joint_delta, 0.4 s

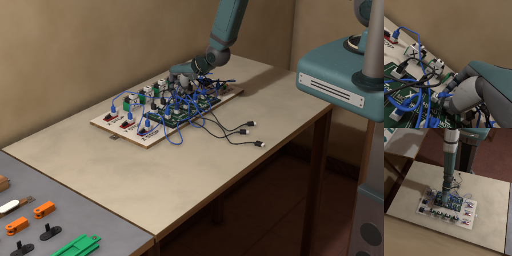R joints -10 69 94 -34 4, 677 129 53, 23 9 -97, 97 11 23, 1, tips 15 36 124, 16 58 126, 7 45 63. Torso joints 836. Base. Camera -654 1175 867, 67 -56 -49, -64 -76 -1

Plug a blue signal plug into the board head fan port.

R498503499499501499t501512496i502486495 B500500500
